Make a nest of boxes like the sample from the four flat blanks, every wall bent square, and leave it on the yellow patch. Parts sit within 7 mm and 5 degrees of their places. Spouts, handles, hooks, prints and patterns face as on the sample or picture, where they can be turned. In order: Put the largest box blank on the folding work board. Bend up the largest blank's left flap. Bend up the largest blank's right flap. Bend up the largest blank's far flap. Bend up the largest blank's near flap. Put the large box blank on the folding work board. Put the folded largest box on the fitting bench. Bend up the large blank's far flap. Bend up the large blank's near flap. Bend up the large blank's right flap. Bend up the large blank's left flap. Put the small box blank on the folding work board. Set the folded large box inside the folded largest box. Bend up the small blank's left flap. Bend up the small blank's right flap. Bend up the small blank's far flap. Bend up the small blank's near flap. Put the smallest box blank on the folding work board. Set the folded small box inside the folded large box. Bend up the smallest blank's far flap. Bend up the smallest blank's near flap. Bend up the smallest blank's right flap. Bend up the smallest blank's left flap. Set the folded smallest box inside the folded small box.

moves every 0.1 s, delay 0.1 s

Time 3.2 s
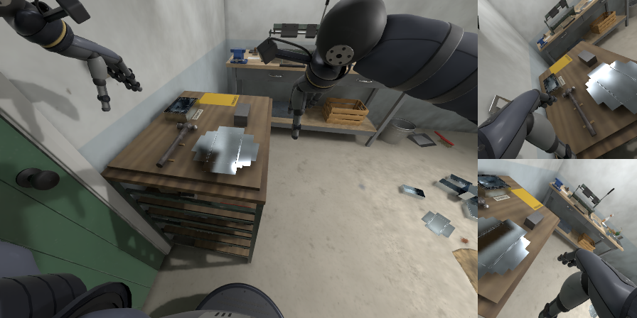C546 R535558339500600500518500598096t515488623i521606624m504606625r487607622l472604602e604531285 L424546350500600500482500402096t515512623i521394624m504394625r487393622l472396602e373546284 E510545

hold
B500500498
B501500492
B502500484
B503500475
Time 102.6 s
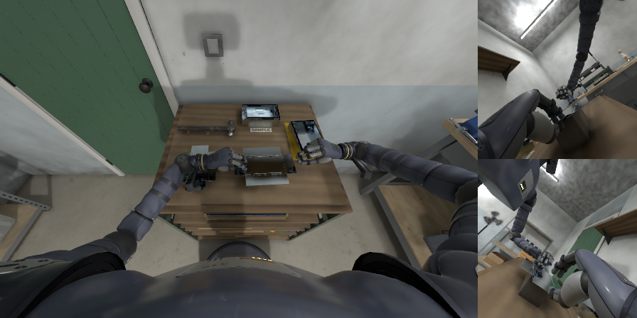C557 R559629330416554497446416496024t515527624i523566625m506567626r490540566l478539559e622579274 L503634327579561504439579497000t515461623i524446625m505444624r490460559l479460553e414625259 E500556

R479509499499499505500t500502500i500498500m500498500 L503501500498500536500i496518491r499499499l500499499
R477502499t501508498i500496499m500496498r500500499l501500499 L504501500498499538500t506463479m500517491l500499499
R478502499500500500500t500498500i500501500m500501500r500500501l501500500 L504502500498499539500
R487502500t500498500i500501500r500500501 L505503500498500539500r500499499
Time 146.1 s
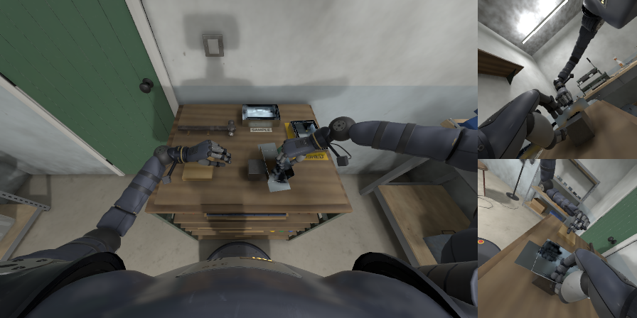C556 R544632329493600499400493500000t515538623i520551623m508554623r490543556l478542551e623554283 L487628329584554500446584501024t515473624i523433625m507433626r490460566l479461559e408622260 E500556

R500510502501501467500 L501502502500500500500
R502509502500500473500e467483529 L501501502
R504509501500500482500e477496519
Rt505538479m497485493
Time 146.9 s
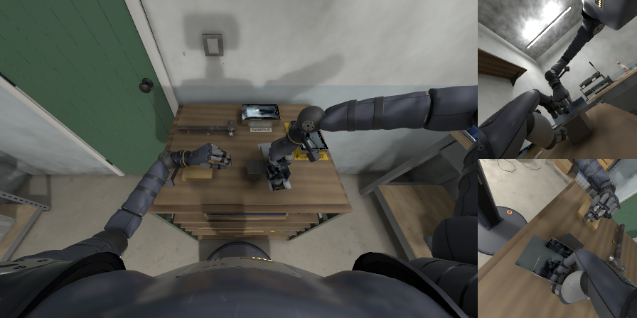C557 R542632329536593501407536500000t513537623i520549622m506554622r490543556l478542551e609541298 L487630329586551500449586501024t515473624i523433625m507433626r490460566l479461559e410624259 E500556

R506509503499502494500 L501502503
L501502504
hold
hold
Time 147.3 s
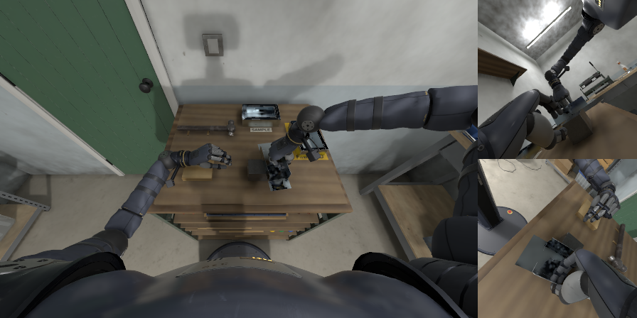C557 R542632329536593501407536500000t513537623i520549622m505553621r490543556l478542551e609541298 L487630329586551500449586501024t515473624i523433625m507433626r490460566l479461559e410623260 E500556

hold
R506510503500502492500
R505510503500502490500
R506510503500502490500
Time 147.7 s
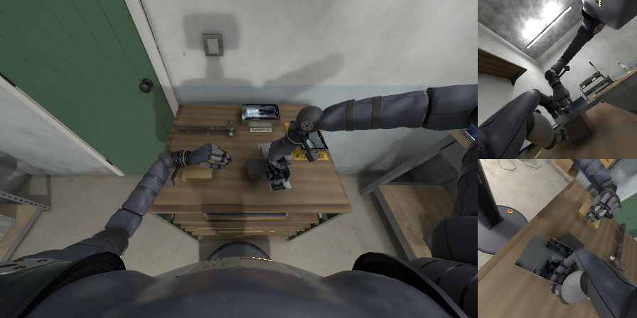C557 R542632329538593502407538500000t513537623i520549622m505553621r490543556l478542551e608541298 L487630330586551500449586501024t515473624i523433625m507433626r490460566l479461559e410623260 E500556

R506509502499501495500
R507504502497500509500
R507496501496500521500
R506483501497501517500
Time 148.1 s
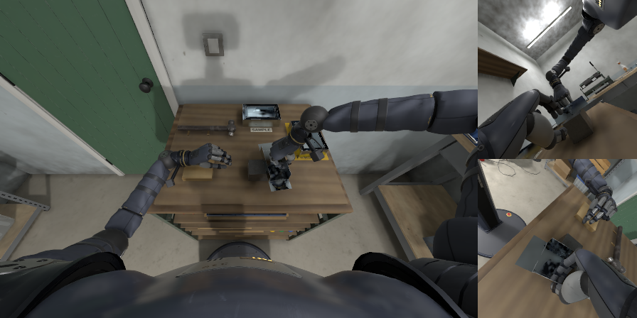C557 R543631328528596500404528498000t513538623i520549623m505552622r490543556l478542551e611542295 L487630329586550500450586500024t515473624i523433625m507433626r490460566l479461559e411623259 E500556

R503472501499500508500
R498468502500495503500t506534481i499482491m500486492 L499500499
R497471504500488501500
R497481507499480500500t505532483i498479489m500485491
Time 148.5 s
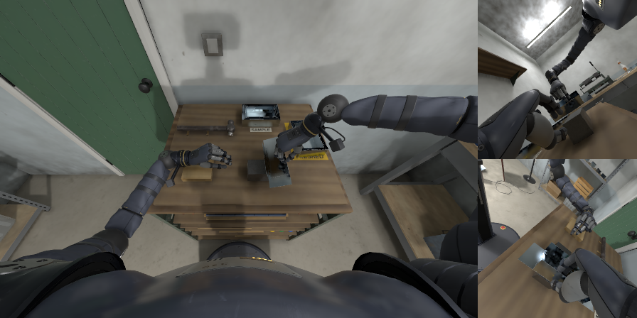C557 R543620329515599499401514493000t515541622i521553624m506553623r490543556l478542551e618544288 L487630329586551500449586500024t515473624i523433625m507433626r490460566l479461559e410623259 E500556

R497491509499474500500
R496497510499471500500
R494499509500470500500
R492500508500470500500t504532483m500484490
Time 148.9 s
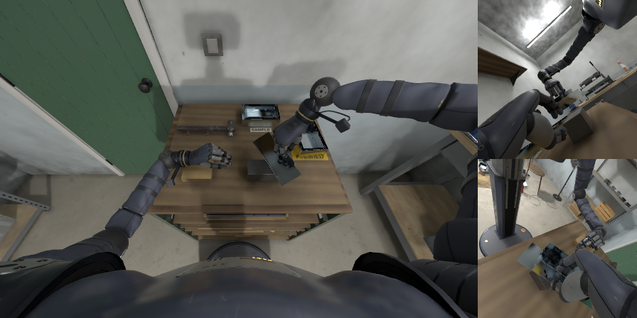C557 R541616332514599504412514455000t515541623i523552624m505553623r490543556l478542551e612544294 L487630329586551500449586500024t515473624i523433625m507433626r490460566l479461559e410623259 E500556

R491500508500470500500
R491500508500470500500
R490500508500471500500e473499518
R489500507500471500500e472498517
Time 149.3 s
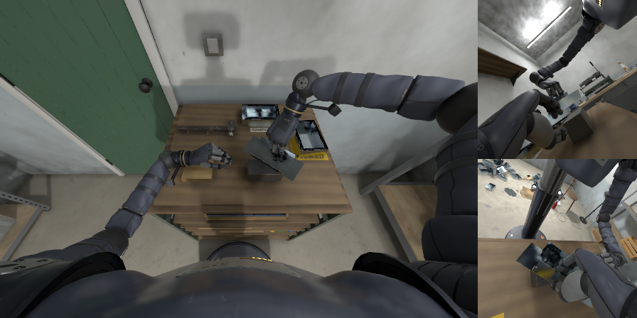C557 R537616336510599510440514421000t515541623i523552624m506553623r490543556l478542551e602546302 L487630329586551500449586500024t515473624i523433625m507433626r490460566l479461559e410623259 E500556

R488501507500470500500
R488504506500471500500
R488508505501473500500 L501501500
R492519503501480500500 L506507500
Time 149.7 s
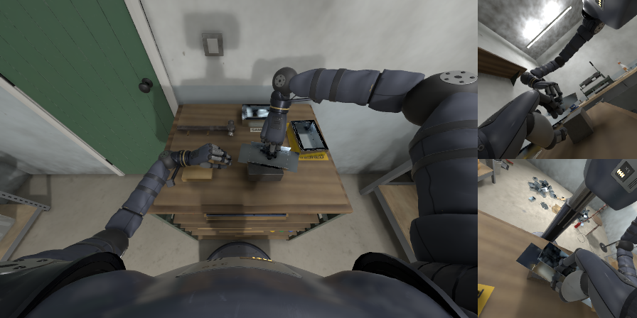C557 R532618339505599513479514403000t515541623i523552624m506553623r490543556l478542551e590546309 L487630329586551500449586500024t515473624i523433625m507433626r490460566l479461559e410623259 E500556

R496530501502488500500 L511513500
R499531499507495500500t503531483m499483489 L509510500
R500524498511499501500 L504503500
R500513497509500501500
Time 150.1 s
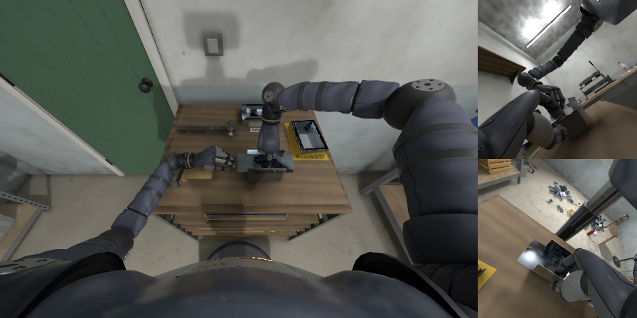C557 R530629340503598521495521402000t515539623i522551624m506551623r490543556l478542551e585551311 L490634329586550499450586500024t515473624i523433625m507433626r490460566l479461559e413624259 E500556

Rt504534482m499486491
hold
hold
hold
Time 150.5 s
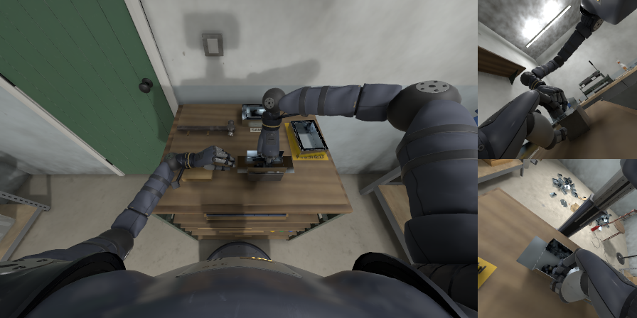C557 R530631340502597526495526404000t514538624i522549623m506551622r490543556l478542551e587551311 L490634329586551500449586500024t515473624i523433625m507433626r490460566l479461559e413625259 E500556

hold
L500500498
L500499497
hold
